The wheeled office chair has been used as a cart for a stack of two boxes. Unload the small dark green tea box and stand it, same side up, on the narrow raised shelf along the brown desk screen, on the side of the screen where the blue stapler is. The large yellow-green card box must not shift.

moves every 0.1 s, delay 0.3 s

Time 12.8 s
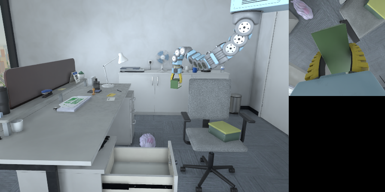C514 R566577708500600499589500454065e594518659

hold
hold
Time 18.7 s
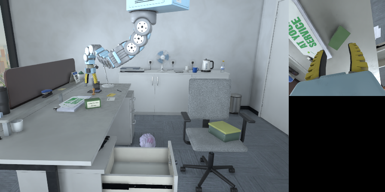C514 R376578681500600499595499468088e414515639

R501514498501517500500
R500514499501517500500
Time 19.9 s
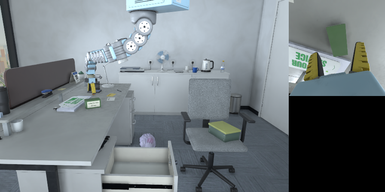C514 R377598680500600500549500413092e406516634

hold
R500509498
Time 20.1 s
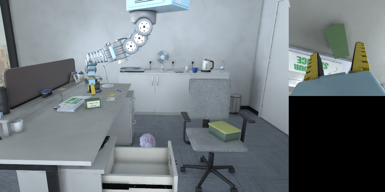C514 R378600680500600500545500411092e406516634

R500518496
R500525496
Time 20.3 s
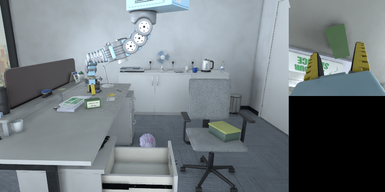C514 R377600680500600500546500411092e406516634

R500528498501501500500
R501526498
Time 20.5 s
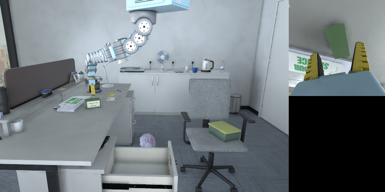C514 R377603679500600500546500411092e406518634

R501522499
R500516501
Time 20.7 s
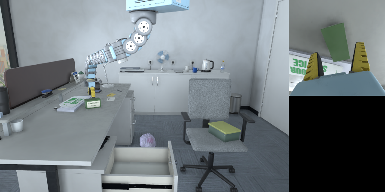C514 R377608678500600500545500411092e406521634

R501511500
R500505499
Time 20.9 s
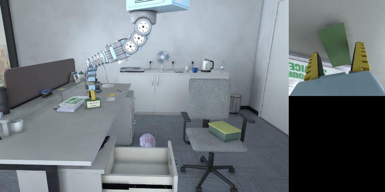C514 R377614678500600500545500411092e406525635

hold
R500500500500500500473
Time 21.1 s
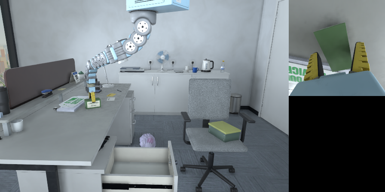C514 R377617678500600500545500411092e406527636

hold
R500500500
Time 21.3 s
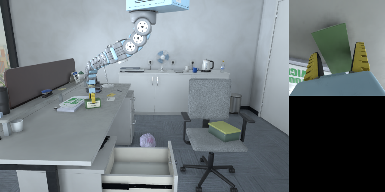C514 R377618678500600500545500411092e406527636

hold
hold
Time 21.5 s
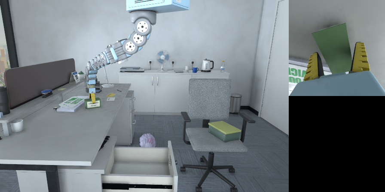C514 R377618678500600500545500411088e406527636

hold
R500499500500500500495
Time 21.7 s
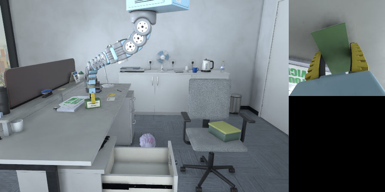C514 R377618678500600500545500411066e406527636

hold
hold
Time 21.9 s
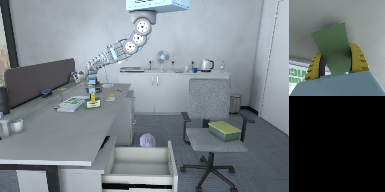C514 R377618678500600500545500411066e406527636

hold
hold
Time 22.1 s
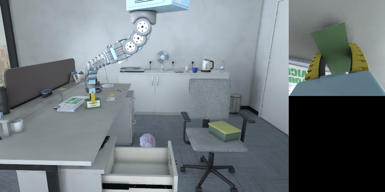C514 R377618678500600500545500411065e406527636

hold
R500488500e501495497
R499475500500499500500
R498468500500495500500
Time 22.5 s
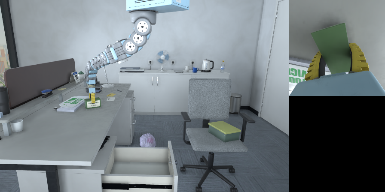C514 R377618678500600500545500411065e406527636

R497467500500491500500
R498471500500487499500
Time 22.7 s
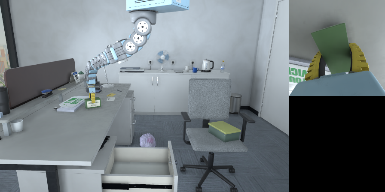C514 R378614678500600500545500411065e406524634

R498476500500484499500
R498478501500482500500
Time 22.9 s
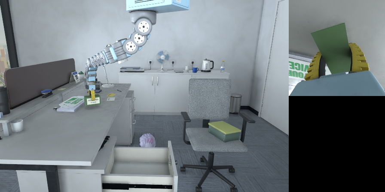C514 R377607678499600501549501413065e406519633

R499479500499482499500e506499502
R496478499499482500500
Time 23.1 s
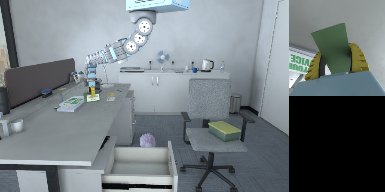C514 R376600678500600501561501421065e407517632

R496479499499481500500
R496479499500481500500
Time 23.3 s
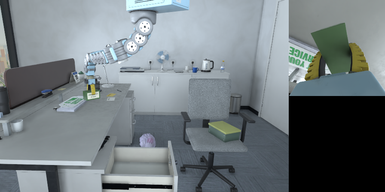C514 R377596678500600501569501428065e408517632

R497479500500482499500
R495479499500483500500
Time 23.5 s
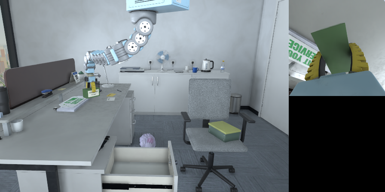C514 R375591677500600500579500438065e409516632

R494479499499482500500
R495480499499482500500
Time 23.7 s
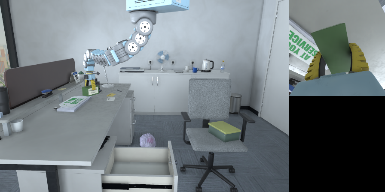C514 R375587677500600501587500451065e410516633

R495480500499484500500
R497489499499490500500
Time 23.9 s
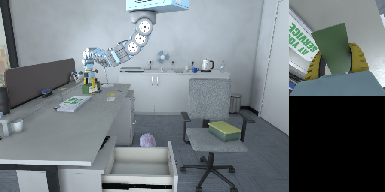C514 R374582677500600501593500463065e411515634

hold
R501500500
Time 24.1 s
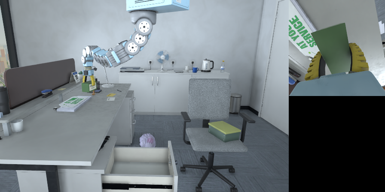C514 R373577677500600500597500476065e411514635

hold
hold
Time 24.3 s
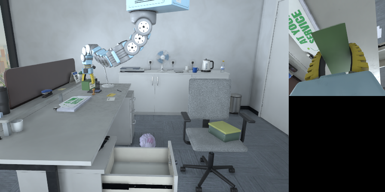C514 R372575677500600500598500482065e411513636

hold
B502502502
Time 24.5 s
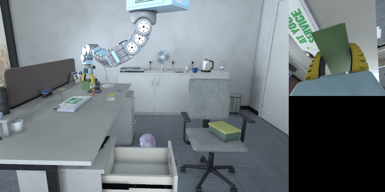C514 R372575677500600500598500482065e411513636

B511508507
B523517513
B534525520
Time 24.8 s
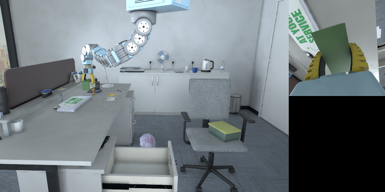C514 R372575677500600500598500482065e411513635

B543529525
B548531527
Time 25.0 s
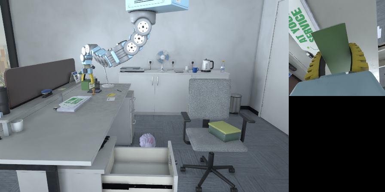C514 R367576675500600500599500483065e404513634

B548531527
B545528525
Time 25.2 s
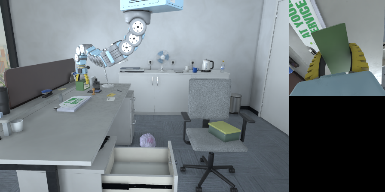C514 R353575670500600500599500486065e389513630

B539523521
B529516516
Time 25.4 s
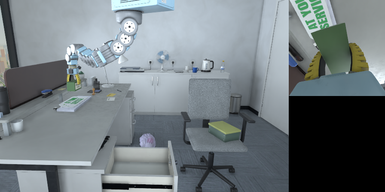C514 R334575665500600500600500491065e373513626

B517509510
hold
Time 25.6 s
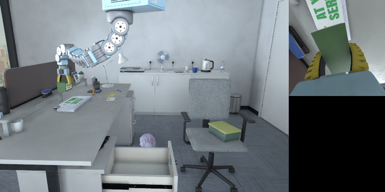C514 R319575659500600500600500494065e360513622

hold
hold
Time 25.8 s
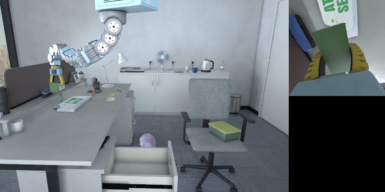C514 R309575656500600500600500497065e354513621

hold
hold
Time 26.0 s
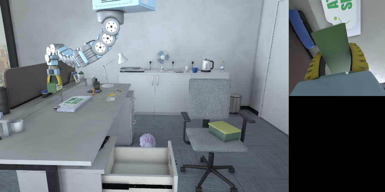C514 R309575656500600500600500497065e354513621

hold
R492500491
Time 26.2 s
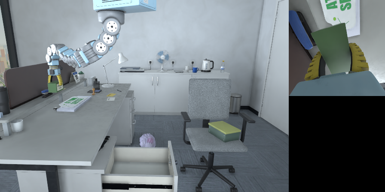C514 R310575656500600500600500497065e354513621

R483499481e485493482
R474499471501500500500e474485468
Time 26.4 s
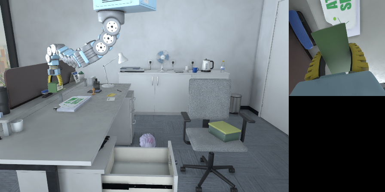C514 R310575656500600500600500497065e354513621

R469500465e471482463
R467503461502500500500
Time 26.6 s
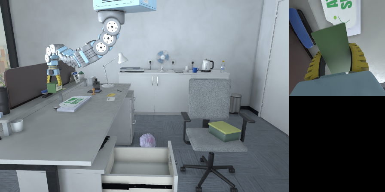C514 R306575652500600499600500497065e351512617

R467505460
R470510462
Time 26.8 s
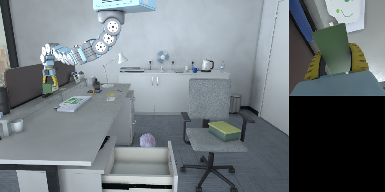C514 R299575644500600500600500496065e344508610

R473513465
R480517471
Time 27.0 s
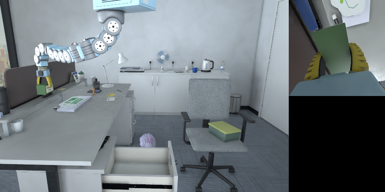C514 R292577636501600501600500496065e339508603

R486522479
R492523488
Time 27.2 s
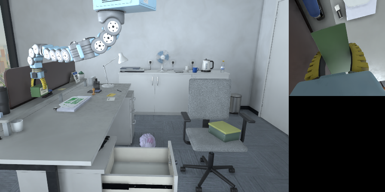C514 R285579628500600501600500497065e334508599

R496521495
R499517499
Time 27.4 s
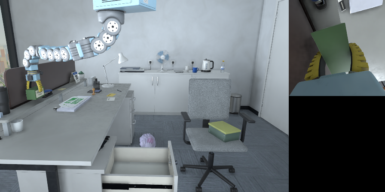C514 R282584622501600501600500497065e331509596

R501512500
R500506500
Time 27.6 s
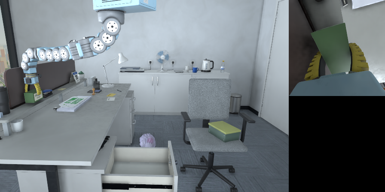C514 R280590621500600501600500497065e330510596

R500503500
hold
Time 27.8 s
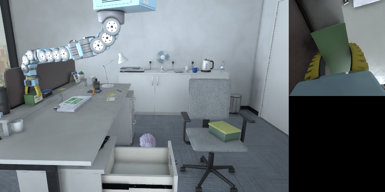C514 R281591621500600501600500496065e330511596

hold
R500503500500500500510
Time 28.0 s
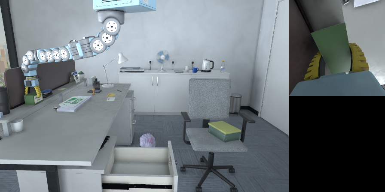C514 R281591621500600501600500496065e330511596

R500503500500500500508
hold
hold
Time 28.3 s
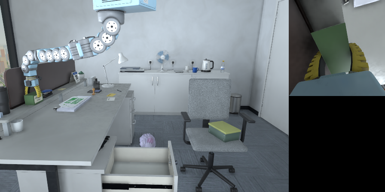C514 R281592621500600501600500496069e330511596

R500494500
R500482500
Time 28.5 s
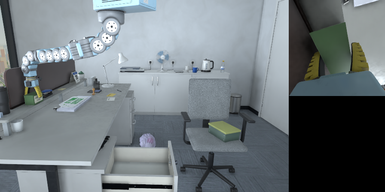C514 R281592621500600501600500496077e330512596

R501469502
R506459508
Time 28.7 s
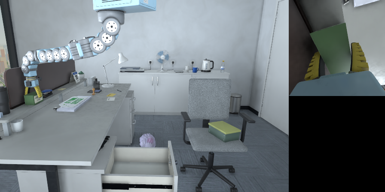C514 R281590621500600501600500496077e330511596

R514461518500500499515e509478505
R524472530e512476510
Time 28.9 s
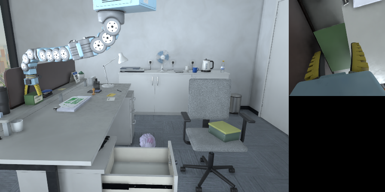C514 R281584621499600501600501496077e331508595

R532483538e517484517
R534487542e521493523
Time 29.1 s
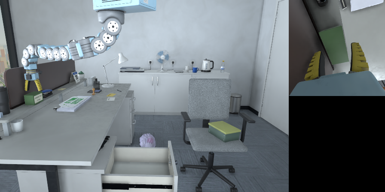C514 R285574627499600502600501496083e333504596

R533490540
R527491533
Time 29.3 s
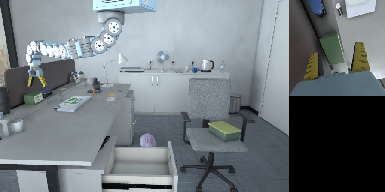C514 R292571635499600501600501496092e337500599

R519493523
R509497512
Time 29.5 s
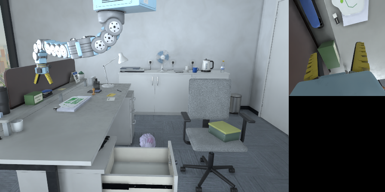C514 R298569642500600501600501496092e342499604

R502500502
hold
